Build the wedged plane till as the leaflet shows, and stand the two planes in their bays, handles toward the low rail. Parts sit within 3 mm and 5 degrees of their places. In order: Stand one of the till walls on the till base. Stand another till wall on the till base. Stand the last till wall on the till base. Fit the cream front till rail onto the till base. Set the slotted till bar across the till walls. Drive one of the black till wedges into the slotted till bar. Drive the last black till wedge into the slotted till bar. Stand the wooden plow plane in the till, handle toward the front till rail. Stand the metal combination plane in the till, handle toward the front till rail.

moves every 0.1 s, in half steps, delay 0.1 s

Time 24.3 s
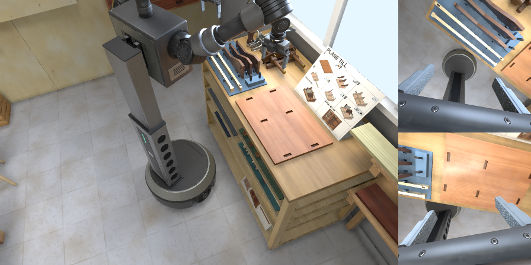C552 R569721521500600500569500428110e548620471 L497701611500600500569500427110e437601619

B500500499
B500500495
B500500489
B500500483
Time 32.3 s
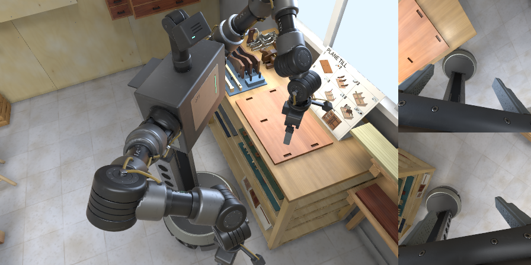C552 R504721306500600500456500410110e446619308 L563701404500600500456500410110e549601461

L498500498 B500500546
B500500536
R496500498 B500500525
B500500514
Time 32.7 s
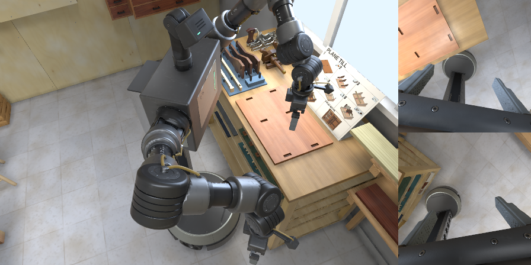C552 R523721313500600500468500405110e467619307 L568701418500600500468500405110e547601475

R494500497 L496500498
hold
hold
hold
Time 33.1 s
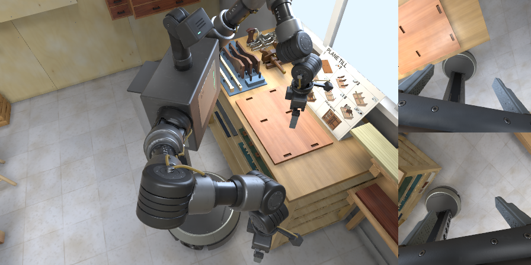C552 R524721314500600500470500405110e470619307 L568701420500600500469500405110e546601477

R502500502
hold
hold
hold
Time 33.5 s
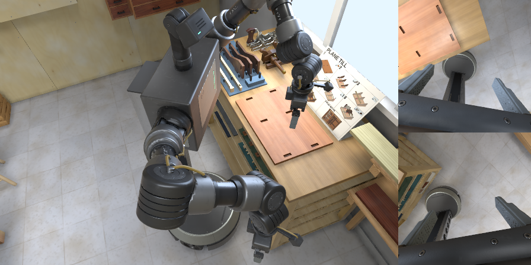C552 R524721314500600500469500405110e470619307 L569701420500600500469500405110e546601476

hold
L504514517500494500460
L510530537500486500460
L516546556500480500460
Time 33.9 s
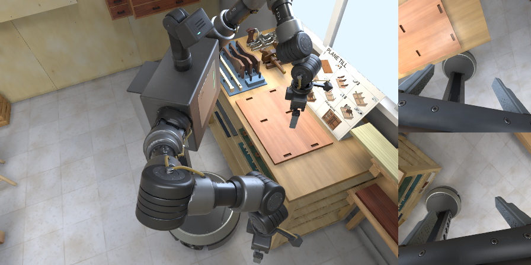C552 R524721313500600500469500405110e470619307 L569703422500600500472500404102e547601477

L520556569500476500460e555528546
L523566581500472500460e579548565
L524574589500468500468e592566581
L524576589500466500500e587576584
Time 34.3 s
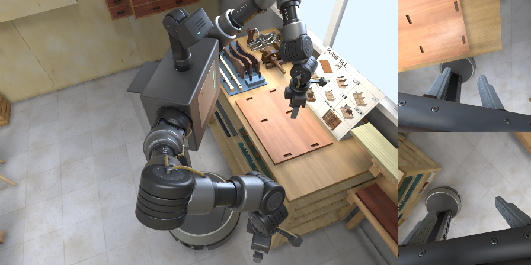C552 R524721314500600500469500405110e469619307 L574718440500600500495500400037e564611492

L524576591500466500500e577584587
L526576593500466500500e566590590
L524576591500466500500e552588588
L524576593502466500500e542592589
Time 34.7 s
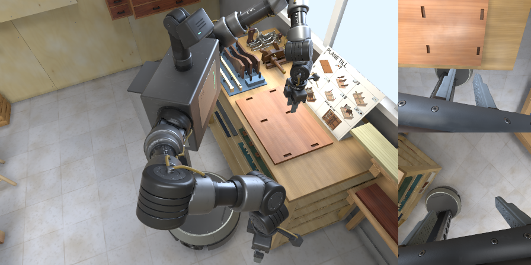C552 R524721314500600500469500405110e469620307 L579732457500600499517500401034e576626507

L524576593502466498500e530588590
L520572595500466498500e517588599
L511566600500466500500e503582603
L502560607500464500500e488580609
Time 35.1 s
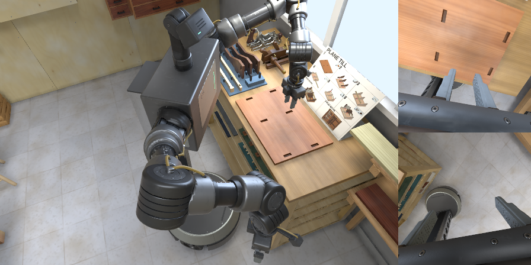C552 R524721314500600500469500405110e469619307 L583749478500600500542500409034e583645527

L494552610500462500500e474566610
L483542613500462498500e457554612
L473532612500464498500e443552614
L463522613502464500500
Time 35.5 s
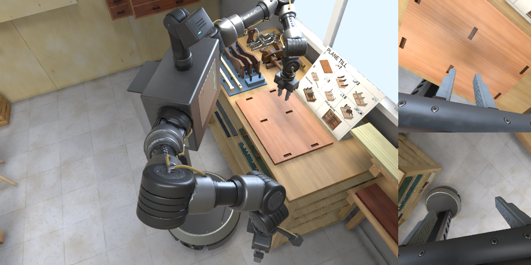C552 R524721314500600500469500405110e470620307 L581760502500600500565500424034e577660552

L457514612502466500500
L451510611500466500500
L449504611500466500500
L447504611500466500500
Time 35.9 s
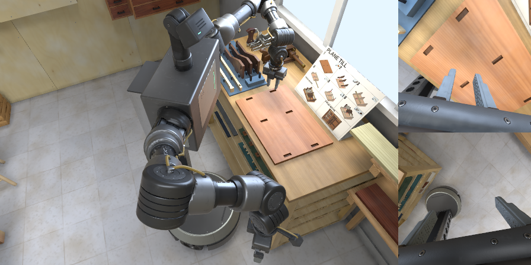C552 R524721314500600500469500405110e470620307 L570762529500600500585500447034e552670582

L448506609500466500500
L450506607502466500500
L450504609502466500500e365534553
L450504609502466500500e369506540
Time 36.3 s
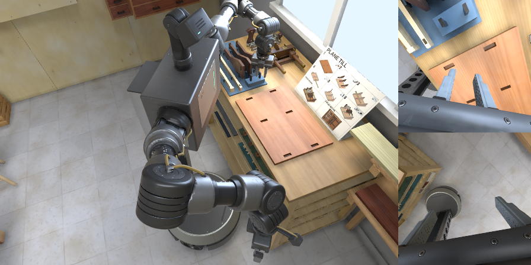C552 R524721314500600500469500405110e469620307 L560763550500600499594499467034e529678595

L447504613502466500500e378482527
Re498500500 L449502611502466500500e390462516
L449502611500466500500e407442506
L449504611500468500500e422440499
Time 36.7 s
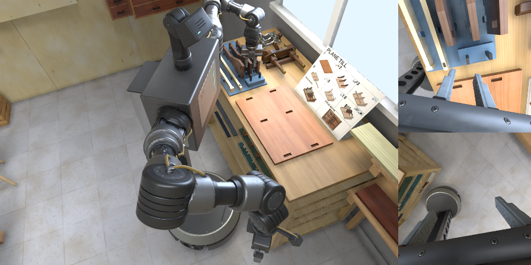C552 R524721314500600500469500405110e470619307 L549764574500600499600500492034e502675601

L451504611502466500500e432454496
L452502605502468500500e438478495
L452502601500470500500
L458504590500472500500
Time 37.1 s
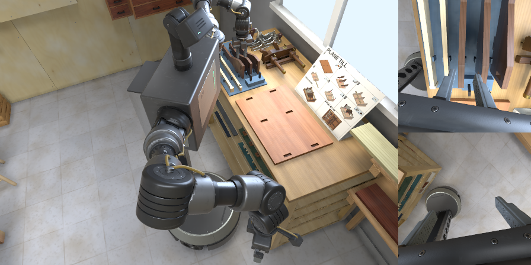C552 R524721314500600500469500405110e470619307 L538765598500600500599500517034e487666601

L468504571502478500500
L476502552502484500500
L484500532502490500500
L492500515
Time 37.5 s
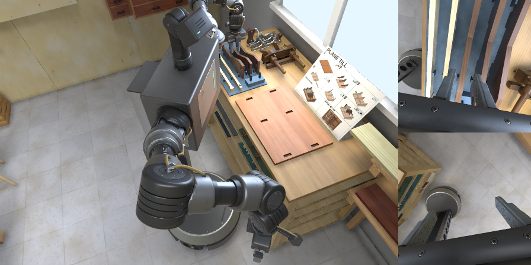C552 R524721314500600500469500405110e470619307 L531765612500600500595500531034e481664600

L498500504500498500500
L500500500
hold
L500504500
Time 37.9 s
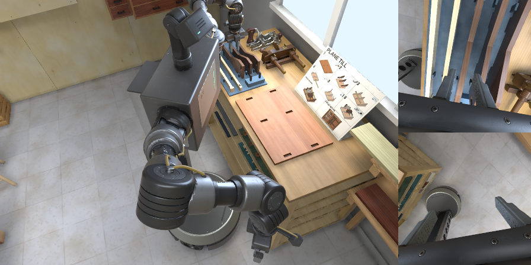C552 R524721314500600500469500405110e470619307 L530765613500600500594500533034e480664600

L502518500
L502534500e508522503
L502550500e508530505
L502558500500500498500
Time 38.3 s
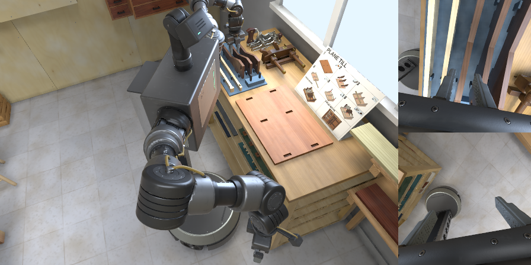C552 R524721314500600500469500405110e470620307 L531771613500600500594500533034e481666600

L502562500
L500562500e536508504
L502550498e544498503
L500540498e538496502
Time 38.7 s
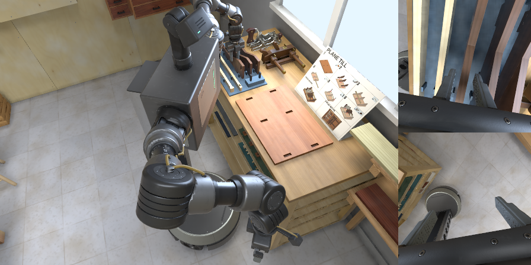C552 R524721314500600500469500405110e470619307 L531784613500600500594500533034e487671601

L500528500e528496501
L498520502e522498500
L498510500
hold
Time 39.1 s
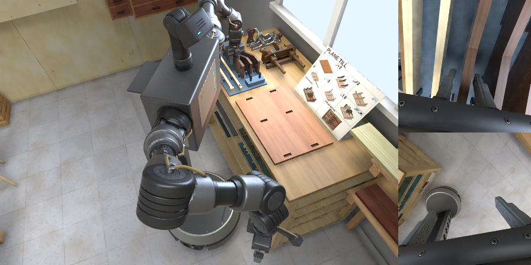C552 R524721314500600500469500405110e470619307 L531790613500600500594500533034e494671601

hold
L500500498502500500466
hold
L500500500
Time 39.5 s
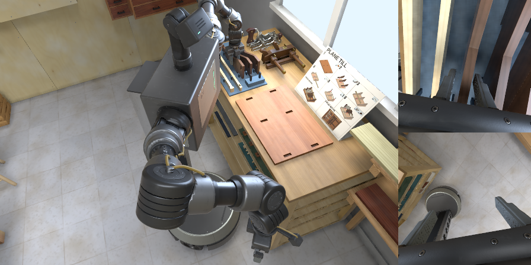C552 R524721314500600500469500405110e470619307 L531790613500600501594499533028e494671601

hold
hold
hold
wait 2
L500476500e492480499
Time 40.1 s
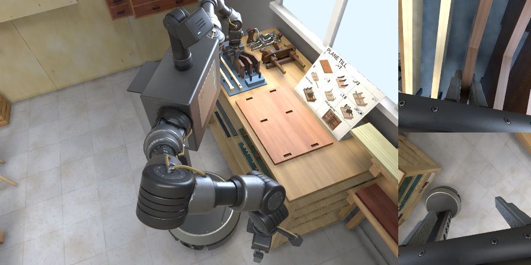C552 R524721314500600500469500405110e470619307 L531790613500600501594500533014e494671601

L500450500e488460497
L500426496e472452495
L506412487
L514418469498494500500
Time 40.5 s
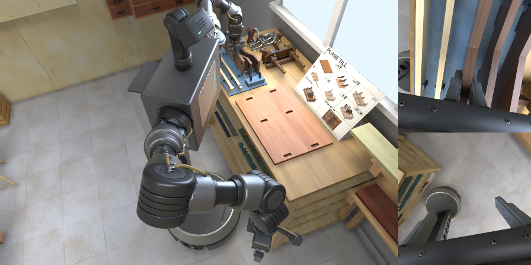C552 R524721314500600500469500405110e470620307 L531778613500600501594499533014e491664601

L524436448498486500500
L537460424500478500500
L547482405500474502500e530512503
L552494391498470502500e550526506
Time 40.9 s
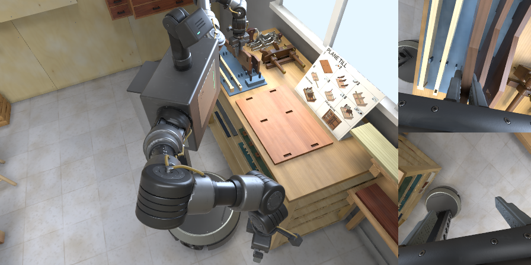C552 R524721314500600500469500405110e470619307 L537766600500600501590499545014e488658600

L555498387498470500500e562532505
L553500385500470500500e576532502
L553502385500470500500e591540496
L553502385500468500500
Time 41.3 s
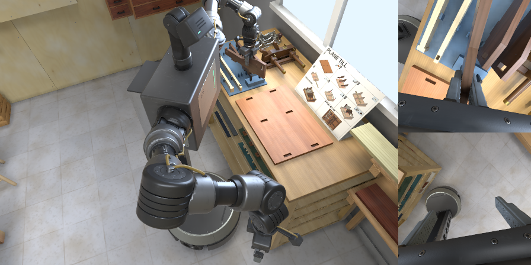C552 R524721314500600500469500405110e470619307 L549766575500600501577500564014e501664601

L555500385500468500500
L553500383500468500500
L553500383500470500500
L553500383500470500500
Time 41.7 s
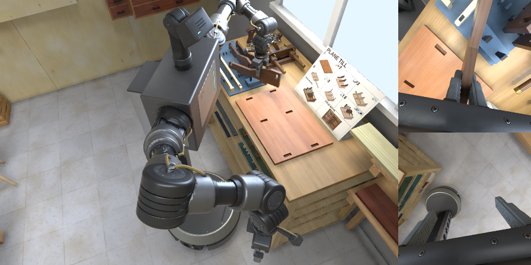C552 R524721314500600500469500405110e470619307 L561766550500600501560500580014e525675596

L553500383500468500500e622542433
L553500383500468500500e622518421
L553500385500470500500e619488409
L555498383500470498500e614470396
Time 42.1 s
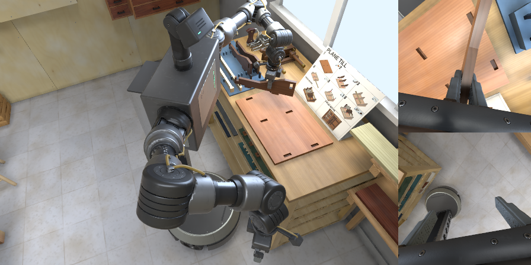C552 R524721314500600500469500405110e470619307 L573767525499600500540500592014e552683582

L553498383500468498500e603460389
L551500385500468500500e589456385
Re498504500 L553498385500470500500e576458378
L555496385500470500500e562474378
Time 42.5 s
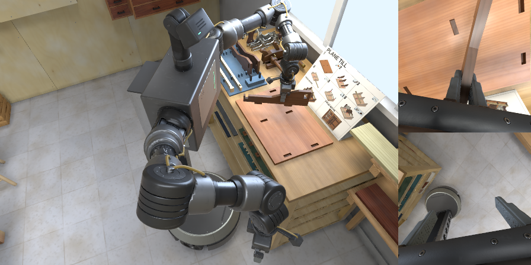C552 R524721314500600500469500405110e470620307 L584767500499600501517499599014e575676558

L555498385498470500500e549488387
L553500387498470498500
L553500385498468498500
L551504385500468500500
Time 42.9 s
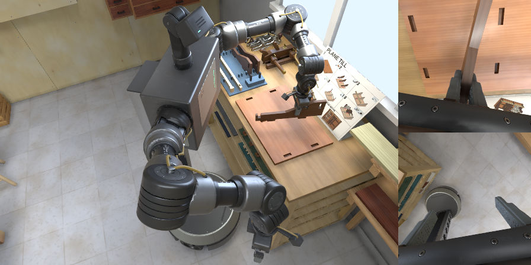C552 R524721314500600500469500405110e470619307 L597767475499600500494500600014e586672532

L550506391500470500500
L543524404500472498500
L535544423500476498500
L522560450498486500500
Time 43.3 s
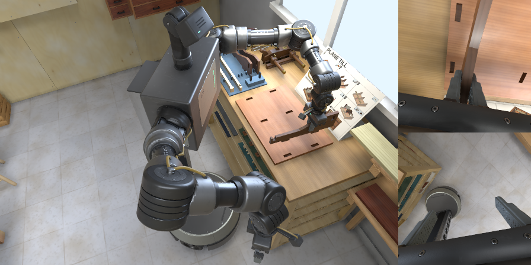C552 R524721313500600500469500405110e470619307 L607771453499600501471499596014e590676508

L513568473
L507558491
L502542498
L500520502500500498500
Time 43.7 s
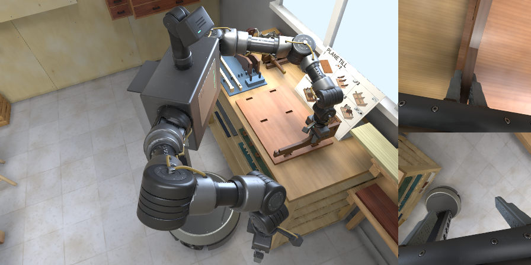C552 R524721314500600500469500405110e470619307 L610784447499600500467500595014e589686497

hold
hold
hold
hold
hold
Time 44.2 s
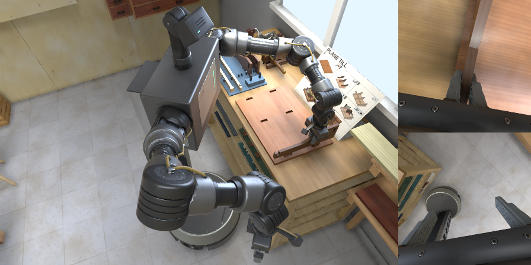C552 R524721314500600500469500405110e470619307 L610785447500600500467500595014e588688496

L500502500
L498506500
L498508502
L500510502500498500500
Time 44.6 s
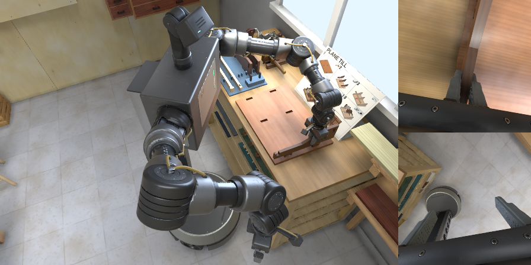C552 R524721314500600500469500405110e470619307 L610787447500600500468500595014e588688496

L500510502
L500510500
L500508500
L500510500
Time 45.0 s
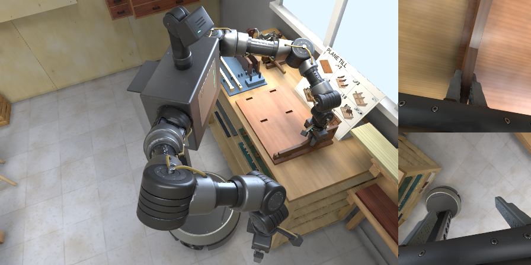C552 R524721314500600500469500405110e470619307 L610789447500600500467500594014e588690496

L500510500
L500510500500502500500
L500508500
hold
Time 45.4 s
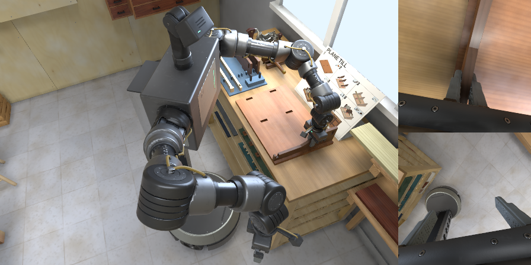C552 R524721314500600500469500405110e470619307 L610791447499600500467500595014e588692495

hold
L500498500500500500500
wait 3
L500500500500500500520
hold
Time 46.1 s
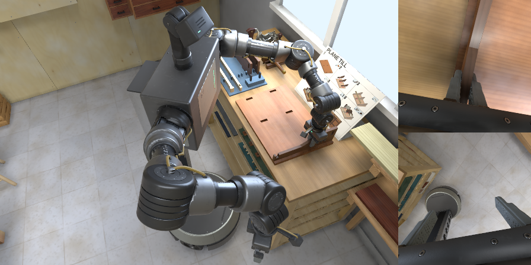C552 R524721314500600500469500405110e470619307 L610791447500600500467500595014e588692495

hold
hold
hold
hold
L498476500500502500500
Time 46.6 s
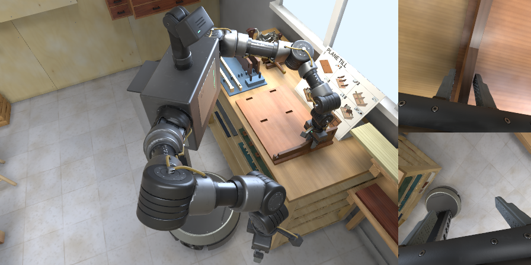C552 R524721314500600500469500405110e470619307 L610791447499600500467500595034e588692495

L498452500
L500426504
L497414510
L489416525500504500500e507436541
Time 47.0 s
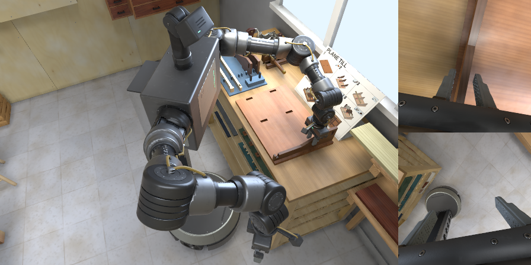C552 R524721314500600500469500405110e470619307 L610782447500600500468500595034e589686497

Re500500500 L481432546500510502500e506432555
L472454573500520502500e501448579
L463478596500528502500e495470598
L457496612500530502500e488484609
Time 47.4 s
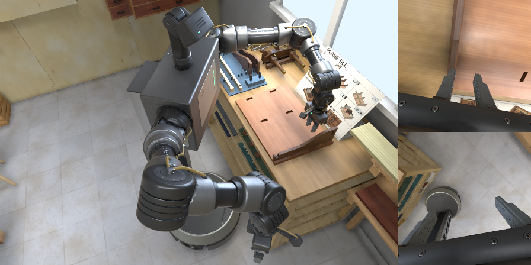C552 R524721313500600500469500405110e470619307 L606767457500600500476500597034e590673510

L456500620500532500500
L452504621502532500500
L453502617502530500500
L455502618500530502500
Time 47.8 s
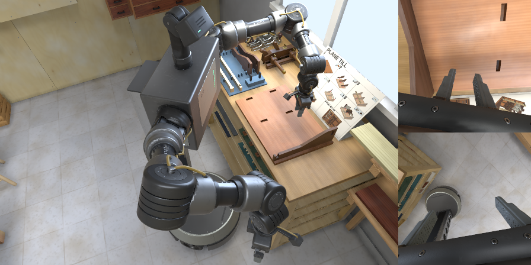C552 R524721314500600500469500405110e470619307 L596767482500600500499500600034e586670535

L455502618500532502500
L452502619500532500500
L452502621500532500500
L452502619500530500500
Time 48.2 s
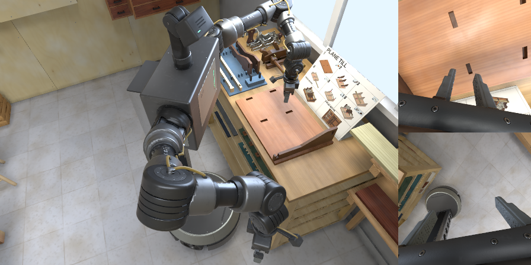C552 R524721314500600500469500405110e470619307 L586767507500600500523500597034e573671560

L455502618502530500500
L455502618502532502500
L454502620500532502500
L455504618500532500500
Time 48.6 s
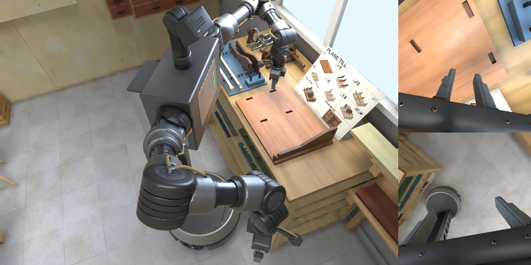C552 R524721314500600500469500405110e470619307 L576768533500600500545500589034e552673582

L452504621502532498500
L452502619502532500500
L453502617500532500500
L455504616500530500500e394496528
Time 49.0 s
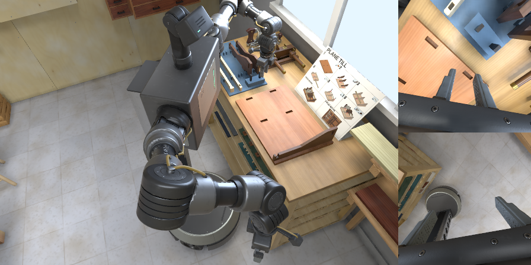C552 R524721314500600500469500405110e470619307 L566768559500600500565500576034e524677597

Re500502500 L455502618502530500500e409476518
L454500620502532500500
L454502620500532500500
L455502616500532500500
